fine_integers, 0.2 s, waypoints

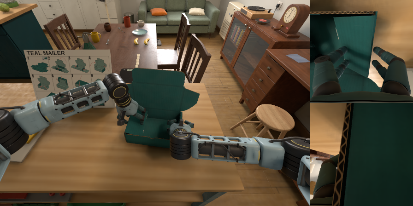R 502 -115 43, 76 -17 -63, 18 98 -5, 36, tips 19 -26 131, 19 26 131, -19 26 130, -19 -26 131. L 519 97 73, 13 -16 -98, 16 98 -13, 57, tips 18 34 131, 19 -39 131, -19 -39 131, -19 35 131. Base. Head 0 47. Camera 131 1 593, 68 0 -73, 0 -100 0
50175,-11519,4332,1737,22533,-1509,3594,1868,-2604,13120,1857,2610,13076,-1857,2573,13050,-1857,-2574,13083,51887,9661,7333,2212,29793,-2196,5684,1831,3445,13113,1857,-3859,13101,-1857,-3871,13139,-1857,3497,13086,0,0,0,16,8189

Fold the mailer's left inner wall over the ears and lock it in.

50362,-11745,3810,1719,22202,-1566,3580,1868,-2598,13124,1857,2683,13051,-1857,2580,13048,-1857,-2584,13077,52165,9857,5913,1992,27920,-847,5094,1830,3277,13110,1857,-3359,13101,-1857,-3371,13139,-1857,3268,13081,-4,11,2,14,8188
